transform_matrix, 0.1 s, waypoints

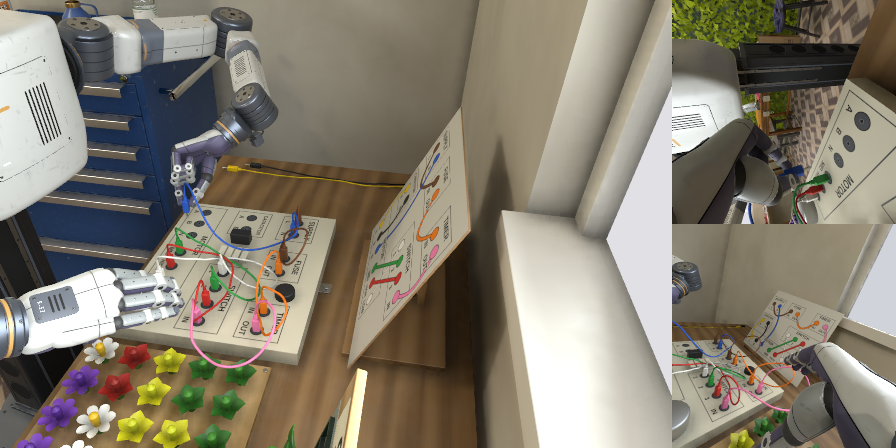R 463 -207 188, 4 56 -83, 67 60 44, 96, tips 15 -12 123, 21 106 124, 4 106 125, -13 107 122, -28 104 102. L 318 127 113, 13 -75 -65, 99 17 0, 0, tips 18 -36 125, 16 -57 126, 6 -45 63, -11 -43 56, -22 -42 51. Base. Camera 850 -546 661, -26 76 -60, 94 34 2
right matrix: -0.743 0.668 0.042 0.463 0.570 0.598 0.563 -0.207 0.351 0.442 -0.825 0.188; gripper: 0.096; thumb: 0.015 -0.012 0.123; index: 0.021 0.106 0.124; middle: 0.004 0.106 0.125; ring: -0.013 0.107 0.122; little: -0.028 0.104 0.102
left matrix: -0.107 0.986 0.131 0.318 0.638 0.169 -0.751 0.127 -0.763 0.003 -0.647 0.113; gripper: 0.000; thumb: 0.018 -0.036 0.125; index: 0.016 -0.057 0.126; middle: 0.006 -0.045 0.063; ring: -0.011 -0.043 0.056; little: -0.022 -0.042 0.051
base: 0.000 0.000 0.000

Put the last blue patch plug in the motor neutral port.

right matrix: -0.742 0.669 0.042 0.463 0.570 0.598 0.564 -0.207 0.352 0.442 -0.825 0.188
left matrix: -0.131 0.981 0.141 0.318 0.663 0.193 -0.723 0.128 -0.737 -0.001 -0.676 0.094; thumb: 0.020 -0.053 0.119; index: 0.018 -0.042 0.120; middle: 0.006 -0.044 0.063; little: -0.022 -0.042 0.050
base: 0.000 0.000 -0.001
